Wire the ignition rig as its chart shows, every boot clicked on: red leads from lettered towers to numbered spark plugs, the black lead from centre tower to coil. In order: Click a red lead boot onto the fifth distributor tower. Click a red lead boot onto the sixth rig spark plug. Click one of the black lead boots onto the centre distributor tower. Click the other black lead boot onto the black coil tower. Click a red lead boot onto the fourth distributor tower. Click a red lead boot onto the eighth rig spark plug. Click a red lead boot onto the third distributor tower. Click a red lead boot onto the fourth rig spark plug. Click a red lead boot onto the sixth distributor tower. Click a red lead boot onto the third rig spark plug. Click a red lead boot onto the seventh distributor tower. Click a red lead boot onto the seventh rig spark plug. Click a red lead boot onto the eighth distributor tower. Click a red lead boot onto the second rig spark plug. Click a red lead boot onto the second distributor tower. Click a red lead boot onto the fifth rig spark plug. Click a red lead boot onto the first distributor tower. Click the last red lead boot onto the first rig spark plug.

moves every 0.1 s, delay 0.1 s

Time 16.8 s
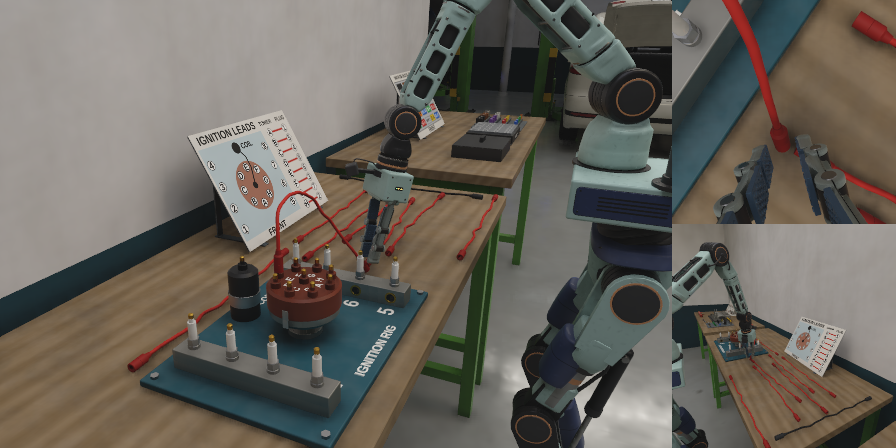C521 R519619511479597490459500591026e580475528

R496507498
hold
R499504498500500500474
hold
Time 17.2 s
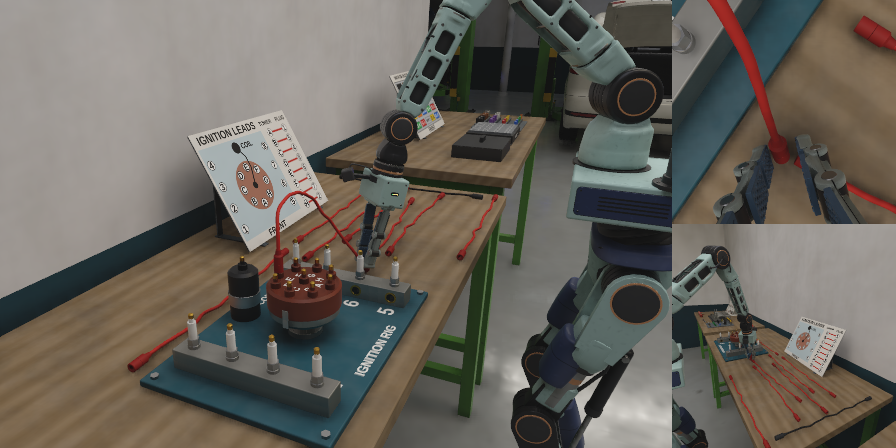C521 R517620511479597491459500591026e578477527

R500504498499499500500
hold
hold
hold
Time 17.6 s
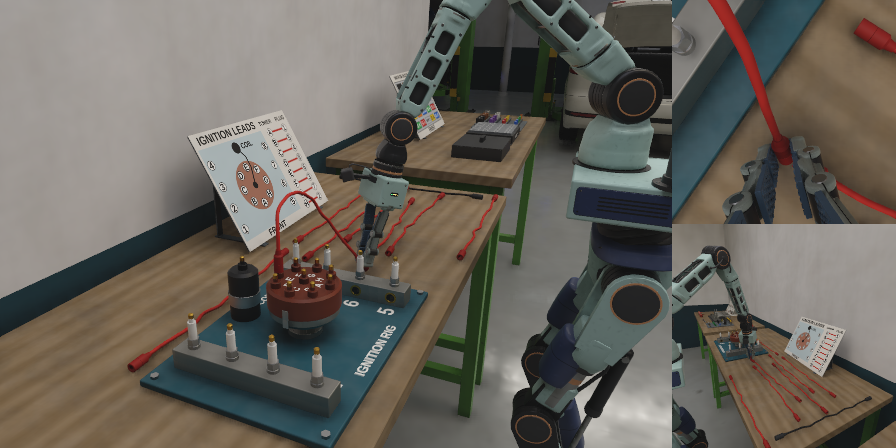C521 R517620511478597491459499591015e577478527

hold
hold
R501499498
R501492498
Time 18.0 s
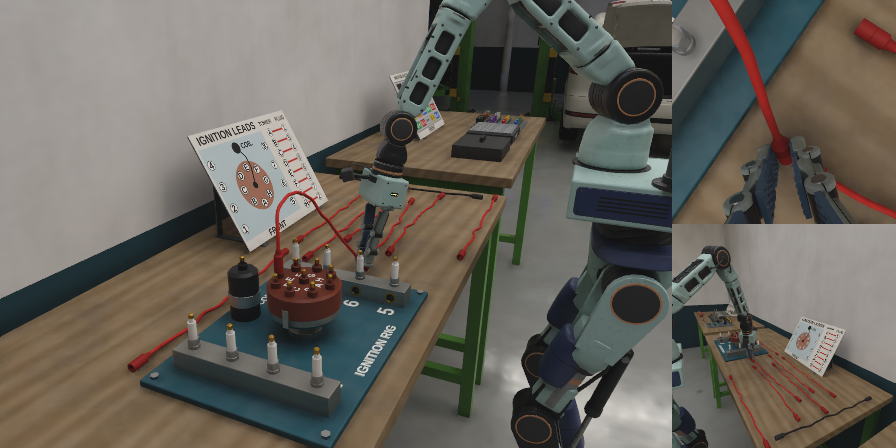C521 R517620511478597491458499591015e577478527

R500479499500500499500
R497466499501499497500
R491454496504495492500
R486445494507491486500
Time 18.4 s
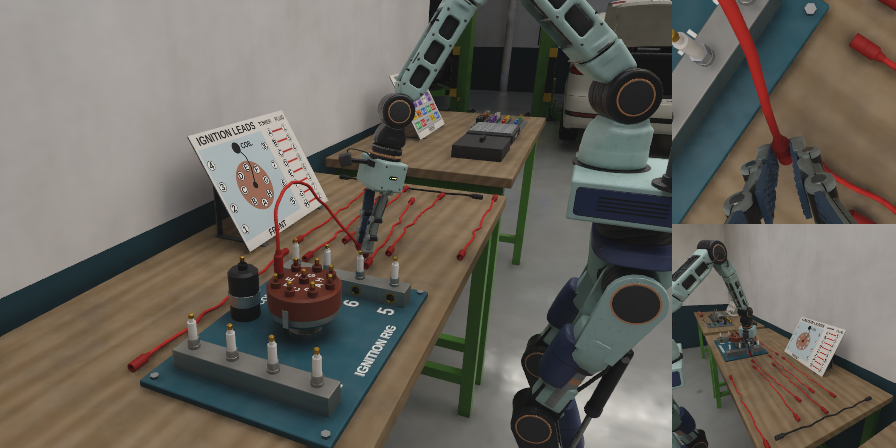C521 R516610510482598491457500590015e582473527

R486440492510487483500
R492440491511482484500
R507442489508476490500
R520446488504472496500
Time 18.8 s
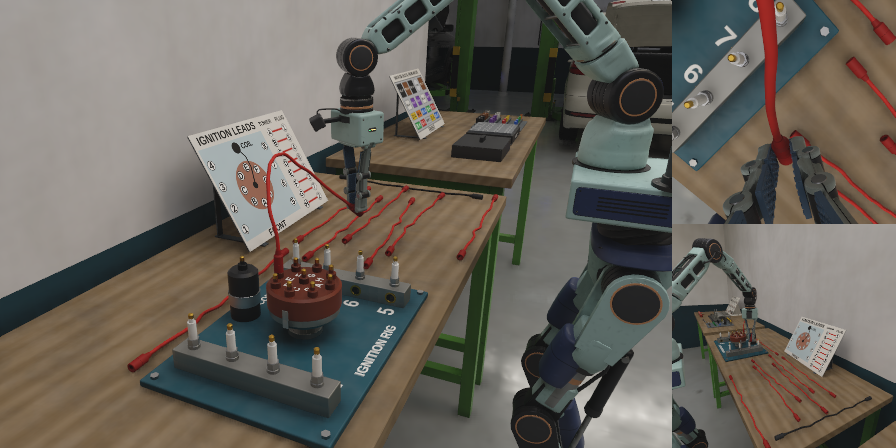C521 R512585507504600503438500578015e583471522

R525457487495472504500
R521473485487473508500
R509492484478478511500
R497507481471483513500
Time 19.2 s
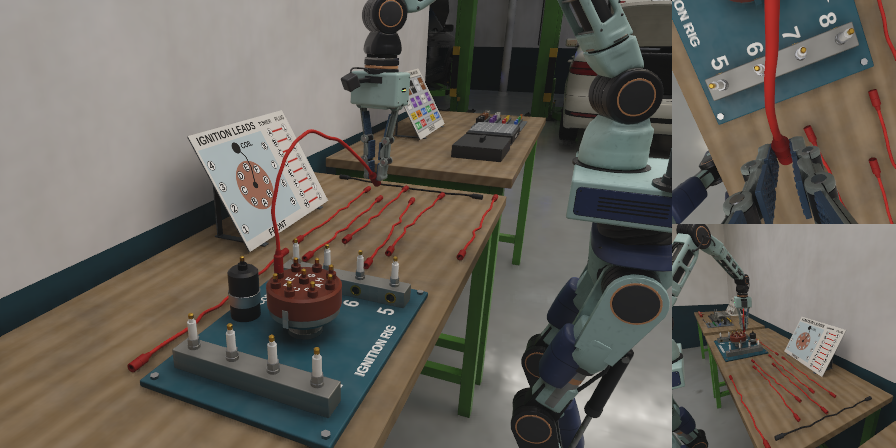C521 R521569500496600492412500547015e598460525

R489520477467488513500
R485527474466493513500
R484535472469498511500
R487538474476501509500
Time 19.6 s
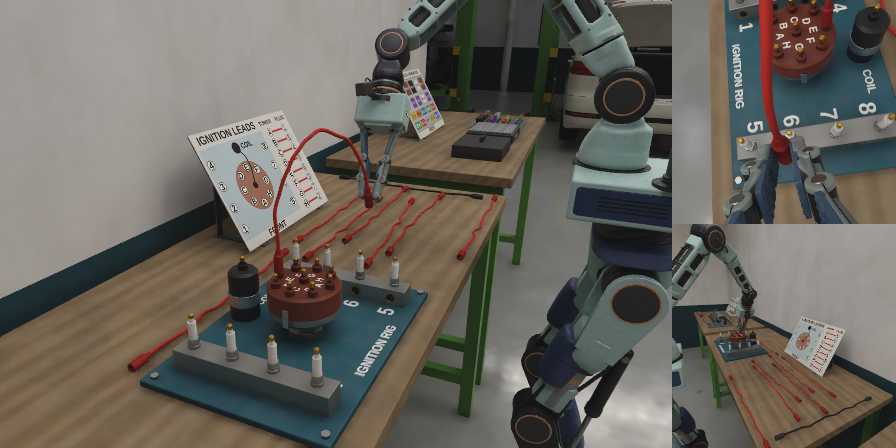C521 R516578490482583448406501533015e596464545

R493537481485502506500
R497530492493501503500
R500520498
R500513500
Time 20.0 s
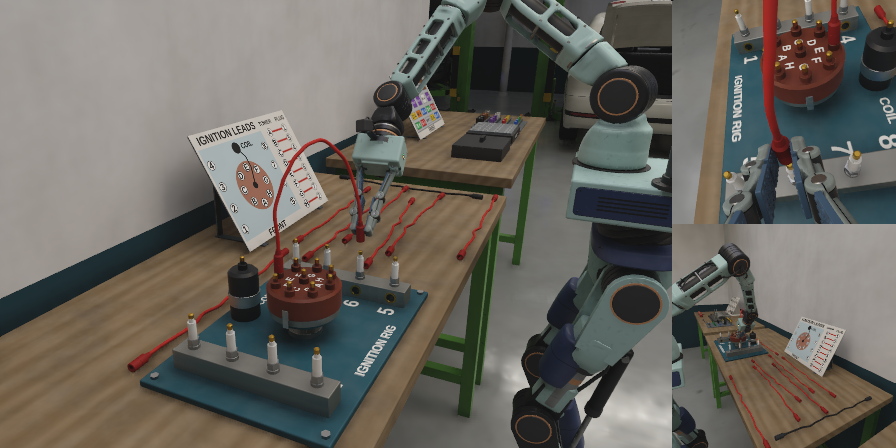C521 R514591483476571433406500533015e586483565

R500506500
hold
hold
R501504502496500501500
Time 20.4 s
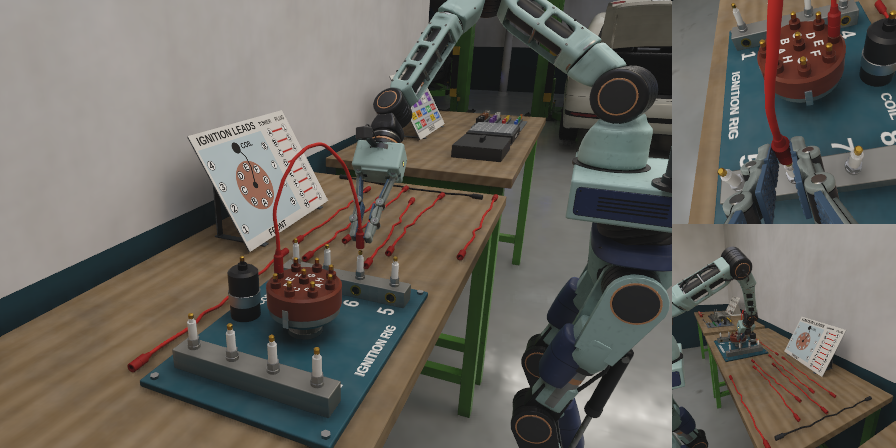C521 R514595483476571433406500534015e584486566

R501509504493500502500e500524527
R501511503494501502500e499523523
R501511501e497516511
R500513500500500500500e496510503
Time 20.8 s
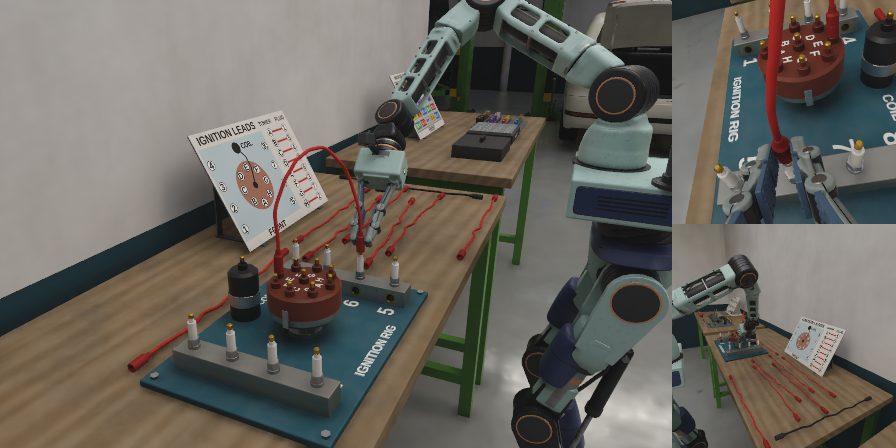C521 R514598484474565428406500534015e584493574

R500513500
R500512500
R500512501
R500510501
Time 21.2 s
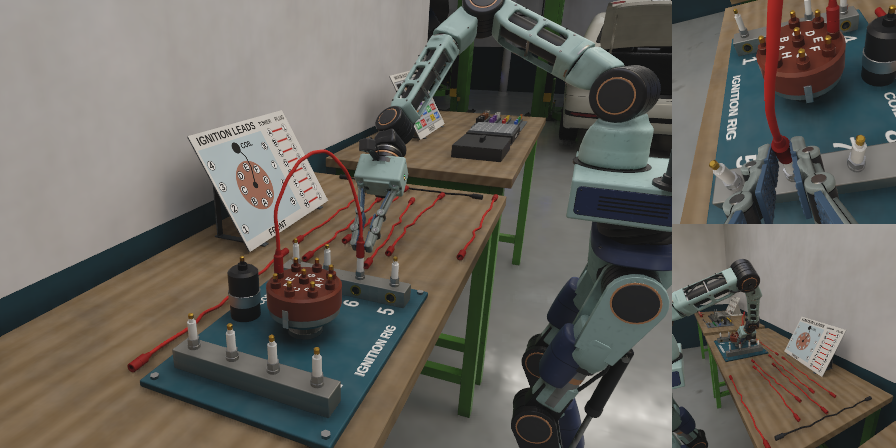C521 R514600484474564427406500534015e583497576

hold
R500507501
R500504501
R500501501
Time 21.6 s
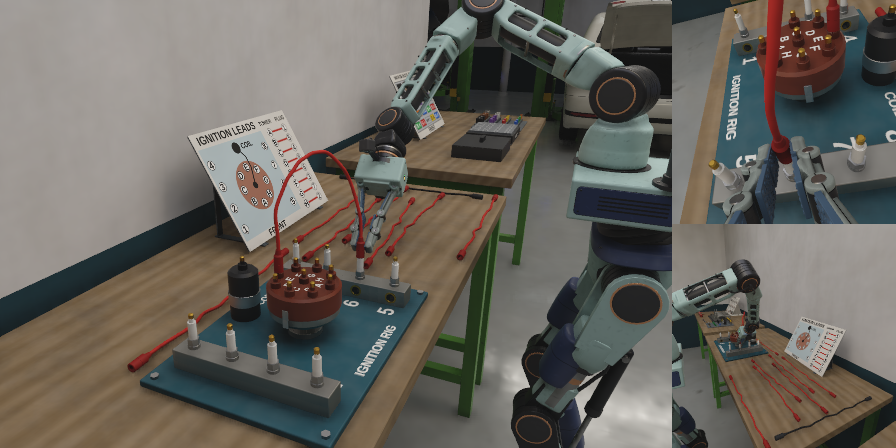C521 R514600484474564427406500534015e583497576

R500499501
hold
R500498501
hold
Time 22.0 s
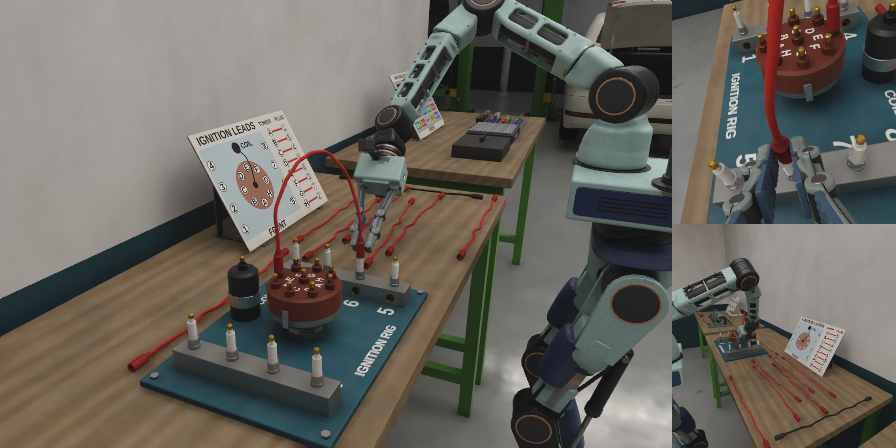C521 R514600484474565428406500534015e583495575

hold
R500499501500500500515
R500499501500500500509
hold
